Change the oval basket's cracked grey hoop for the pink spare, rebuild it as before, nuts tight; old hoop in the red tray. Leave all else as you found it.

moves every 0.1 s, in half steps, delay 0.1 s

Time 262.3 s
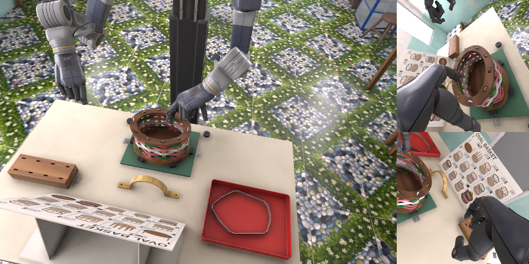C551 R420650401501600500534500406024t516520607i517574608m506543574r490540566l479539559e405646485 L500661393498599488599504513096t516511623i523398626m506395625r490460566l478461559e546654458

Lm500498500
L496498494500494500500t499488502i501505500m500508500
L482498476502480502500t500483502i501509500m500512500
L472500462502468502500t500485501m500512500
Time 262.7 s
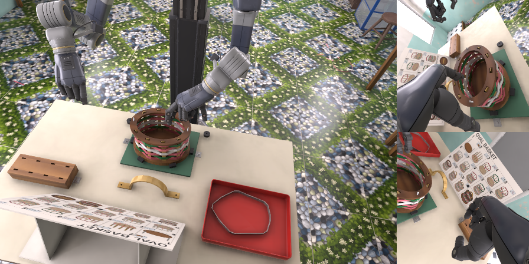C551 R420650401501600500534500406024t516520607i517574608m506543574r490540566l479539559e405646485 L499661390498599489598504520085t515503625i523405627m506401625r490460566l478461559e546654457

R500500502 L470498458502464502500t500490500m500512500
L472498460502464502500t500490500i500506499m500512500
L472498460502464502500t500487500i500509500m500512500
L470500460502464502500t500489500i500510500m500512500
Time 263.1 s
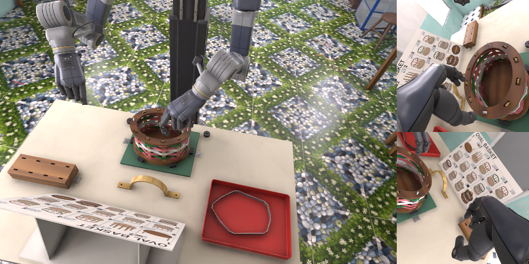C551 R420650401501600500534500406024t516520607i517574608m506543574r490540566l479539559e405646485 L492661381500600491589504545059t515488625i524413626m506416625r490460566l478461559e544653452

L470498460502464502500t500491500i500510500m500512500
L472498460502462502500t500493500i500511500m500507500
L472498460502462502500t500498500i500511500m500505500
L472498460504464502500t500497500i500507500m500503500
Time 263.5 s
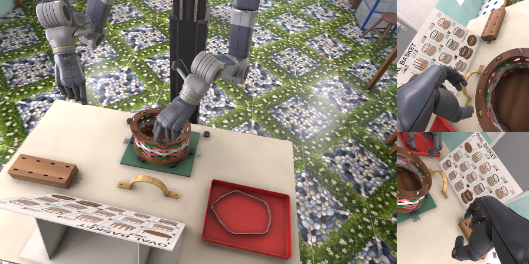C551 R420650401501600500534500406024t516520607i517574608m506543574r490540566l479539559e405646485 L486661373501600493575504566038t515479625i524425626m506426625r490460566l478461559e543652447

L472500460504464502500t500497499i500502499m500503499
L472500460502464502500t500498500i500501500m500502500e484484462
L472498460502464502500t500499500
L476498464502464502500
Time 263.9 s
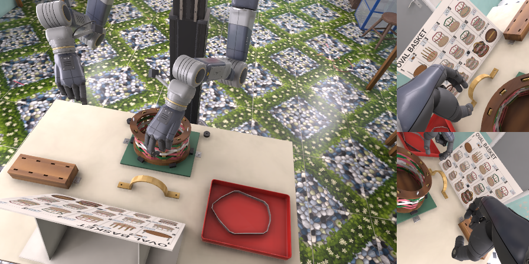C551 R420650401501600500534500406024t516520607i517574608m506543574r490540566l479539559e405646485 L480661364501600497555502584032t515477624i524429626m506430625r490460566l478461559e539649439

L482498474502464502500
L488500484502464502500
L492500488502464502500
L488506482502468502500
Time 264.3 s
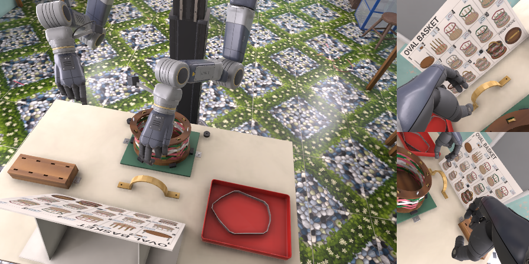C551 R420650401501600500534500406024t516520607i517574608m506543574r490540566l479539559e405646485 L475661358501600499527501596032t515477625i524430626m506430625r490460566l478461559e533645433

L480518472502480502500
L478524468500492500500
L486522478
L494520490
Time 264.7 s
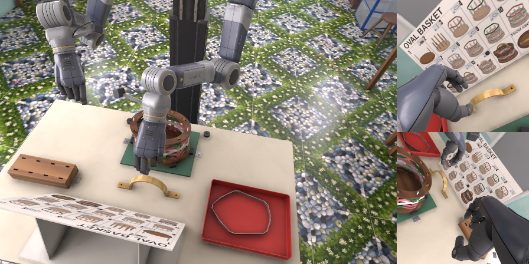C551 R420650401501600500534500406024t516520607i517574608m506543574r490540566l479539559e405646485 L471666352501600500518500598032t515477625i524430626m506430625r490460566l478461559e529642429

R504498504 L496520496
L498526498
L500532498
L500530498
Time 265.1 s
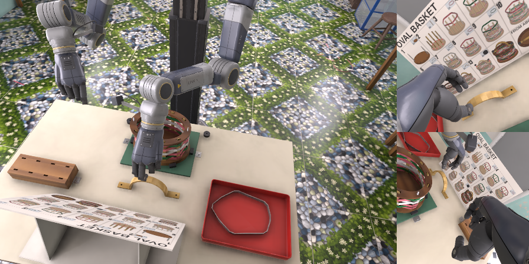C551 R420650401501600500534500406024t516520607i517574608m506543574r490540566l479539559e405646485 L470671351500600500518500598032t515477625i524430626m506430625r490460566l478461559e529643430

L502516500
hold
hold
hold
L502518502
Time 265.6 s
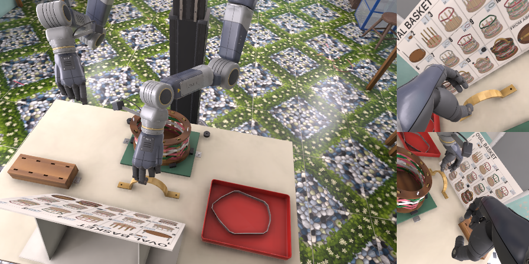C551 R420650401501600500534500406024t516520607i517574608m506543574r490540566l479539559e405646485 L470674350500600500518500598032t515477625i524430626m506430625r490460566l478461559e529643430

L502536500
L502536500
L502524502
L502522502
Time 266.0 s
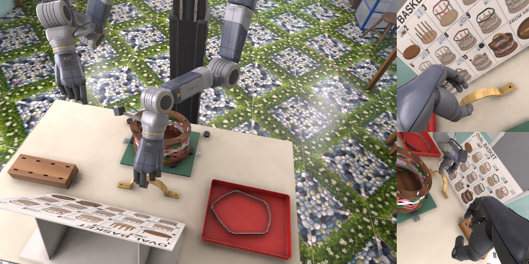C551 R420650401501600500534500406024t516520607i517574608m506543574r490540566l479539559e405646485 L470680350500600500518500598032t515477625i524430626m506430625r490460566l478461559e530644432

L500520502
L502512502
hold
hold
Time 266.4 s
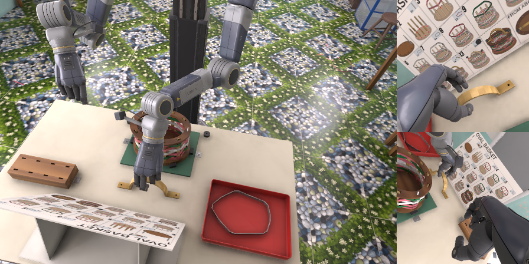C551 R420650401501600500534500406024t516520607i517574608m506543574r490540566l479539559e405646485 L470684350500600500518500598032t515477625i524430626m506430625r490460566l478461559e530644432

Lt500495500i500506500m500504500
Lt500494500i500507500m500505500
Lt500494500i500507500m500505500
Lt500495500i500504500m500505500
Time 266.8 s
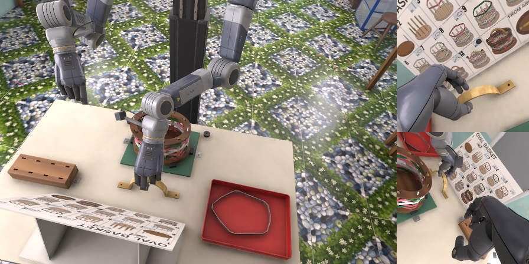C551 R420650401501600500534500406024t516520607i517574608m506543574r490540566l479539559e405646485 L470684350500600500518500598021t515472625i524436626m506434625r490460566l478461559e530644432

Lt500496499i500503499m500502499
Lt500492497i499505498m500503498r500500498l501500498
Lt501489497i499507498m500504498r500500497
Ll501499497
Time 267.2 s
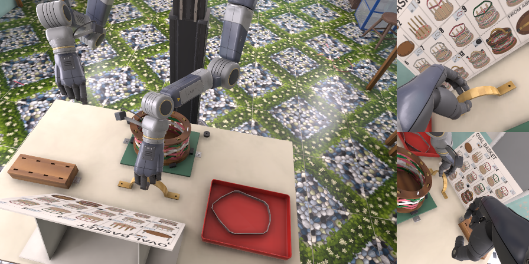C551 R420650401501600500534500406024t516520607i517574608m506543574r490540566l479539559e405646485 L470684350500600500518500598016t515469624i524438625m506437624r490460564l479461558e530644432

L502496502r500500497
L502478502i499507498m500504499r500500497l501500497
L502454502r500500497l500500498
L502430502r500500497l500500498
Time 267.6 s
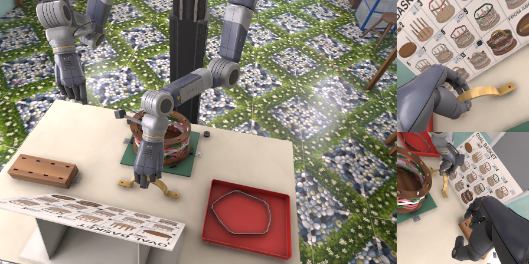C551 R420650401501600500534500406024t516520607i517574608m506543574r490540566l479539559e405646485 L470680350500600500518500598016t515469624i524438626m506437625r490460561l479461555e530644432

L502414502r500500497l500500498
L500402502
L502400506i499506498r500499498l500499498
L506402520
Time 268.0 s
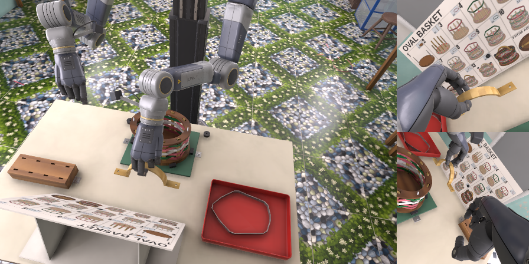C551 R420650401501600500534500406024t516520607i517574608m506543574r490540566l479539559e405646485 L470659351500600500518500598016t515469624i524439626m506437625r491460558l479460553e527640427

L508410538
L512432562t502490497r499499499l500499499
L516456584
L518480598502502500500e516524532
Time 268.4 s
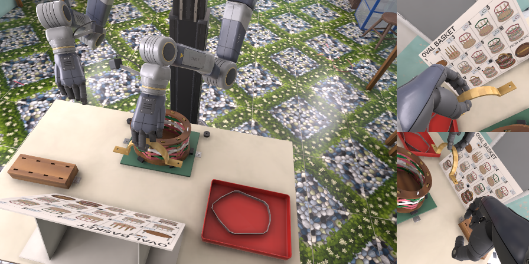C551 R420650401501600500534500406024t516520607i517574608m506543574r490540566l479539559e405646485 L472644363500600499518501598016t515469624i524439626m506437625r490459557l478459551e526640428

L520494600r500499499e520528540
L520502600e518530546
L518506600e516528546
L516506590
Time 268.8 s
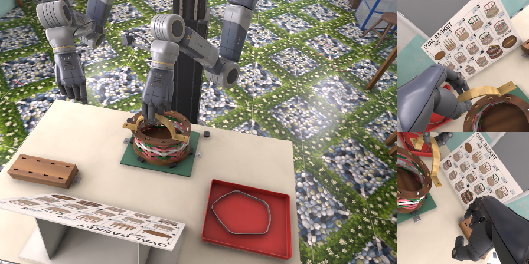C551 R420650401501600500534500406024t516520607i517574608m506543574r490540566l479539559e405646485 L476643384500600500519500598016t515469624i524438626m506437625r490458556l478459551e530647437

L512504572
L508502542
hold
L502500502
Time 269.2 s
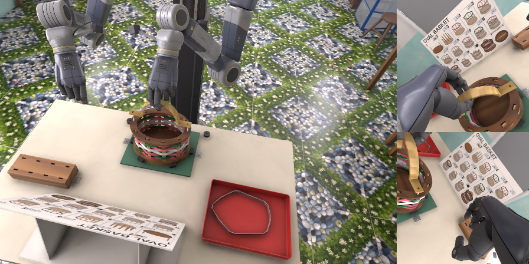C551 R420650401501600500534500406024t516520607i517574608m506543574r490540566l479539559e405646485 L478644394500600500519500598016t515469624i524438626m506437625r490458556l478459551e532649442

hold
hold
hold
L502500504
hold
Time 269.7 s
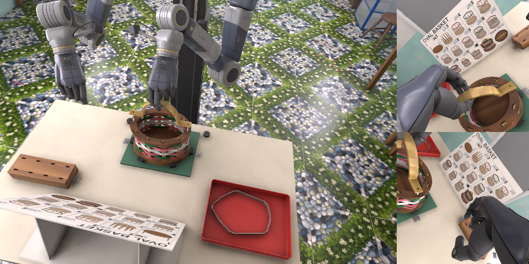C551 R420650401501600500534500406024t516520607i517574608m506543574r490540566l479539559e405646485 L478644394500600500519500598016t515469624i524438626m506437625r490458556l478459551e532649442

hold
hold
L502508500498496500500
L502516500496492500500
L502514500496494500500
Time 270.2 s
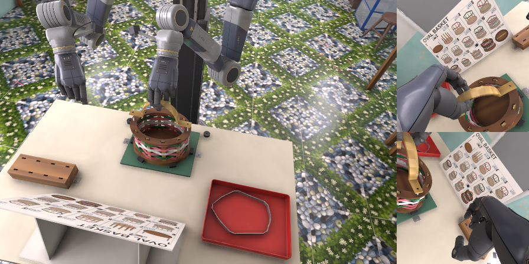C551 R420650401501600500534500406024t516520607i517574608m506543574r490540566l479539559e405646485 L478645394500600500518500598016t515469624i524438626m506437625r490458556l478459551e532649442

L502508500
L502504502
hold
hold
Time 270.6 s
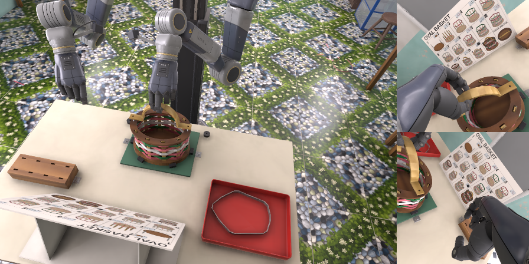C551 R420650401501600500534500406024t516520607i517574608m506543574r490540566l479539559e405646485 L478647394500600498515502599016t515469624i524438626m506437625r490458556l478459551e533650444

L502500502
L504502502
L504504502
L502506502
hold
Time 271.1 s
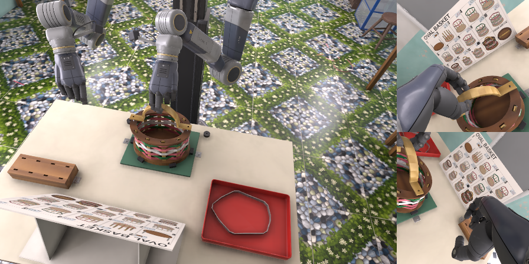C551 R420650401501600500534500406024t516520607i517574608m506543574r490540566l479539559e405646485 L478648394500600498515502599016t515469624i524438626m506437625r490458556l478459551e534650445

hold
hold
L502510502
L502518502t502493498i499505499m500503499r500499500
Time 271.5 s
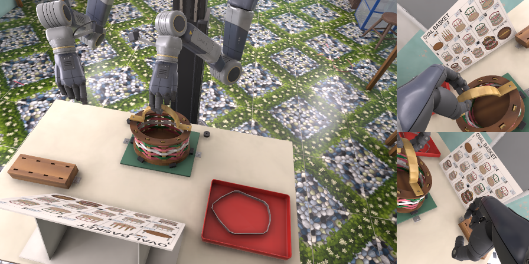C551 R420650401501600500534500406024t516520607i517574608m506543574r490540566l479539559e405646485 L478649394500600498515502599016t515469624i524438626m506437625r490458556l478459551e534651446

L502514502500498500500t501498500i500502500m500501500r500499500
Lt500501500i500499500m500499500r500501500
Lt500502500i500498500m500498500r500501500
Lt500502500i500497500m500497500
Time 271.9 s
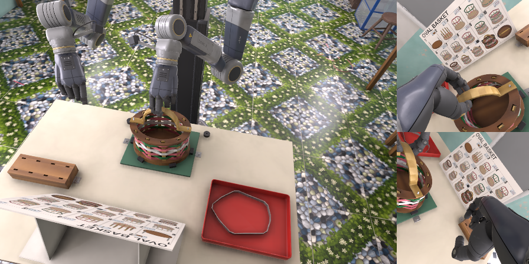C551 R420650401501600500534500406024t516520607i517574608m506543574r490540566l479539559e405646485 L478651394500600498514502599018t515470624i524437626m506436625r490458556l478459551e535651447

hold
Li500497500m500499500r500500501l500501501
Lr500502503l501502503
L504496500t500503500i500496499m500497500r500501506l500502505
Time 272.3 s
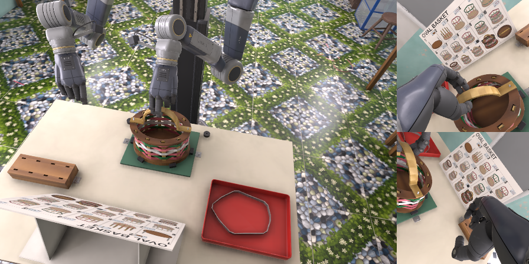C551 R420650401501600500534500406024t516520607i517574608m506543574r490540566l479539559e405646485 L478651394500600498514502599023t515472624i524434626m506434625r490459557l478460552e535651447

L502486500t500505500i500496499m500495500
L502474502m500496500r500500503l500500502
L502466502i500498500r500500502l501500502
L502466502r500500502
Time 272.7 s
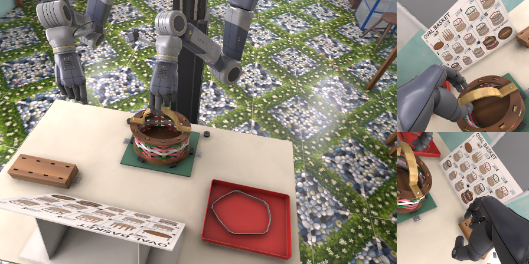C551 R420650401501600500534500406024t516520607i517574608m506543574r490540566l479539559e405646485 L478648394500600498514502599031t515476624i524430625m506430625r490460562l478461556e534650445

L506472502
L512478502r500500502l500500502
L518486502r500500502
L526494502l500500502
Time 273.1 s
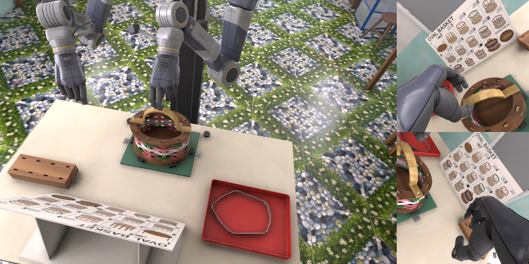C551 R420650401501600500534500406024t516520607i517574608m506543574r490540566l479539559e405646485 L480642394500600498514502599032t515476624i524430625m506430625r490459565l479461559e531649441

L546502504
L566508506
L588512506
L602514508
